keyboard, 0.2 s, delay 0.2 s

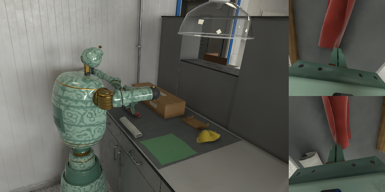R -57 695 1498, 27 95 14, 83 -31 46, 2. L -158 695 1690, 28 95 15, -82 32 -47, 2. Base. Camera 1644, 2 34 94, 100 -5 0

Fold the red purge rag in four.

R> a10 f8 s5 i1 l2 x1 L> a11 f8 s6 i1 l2 x2
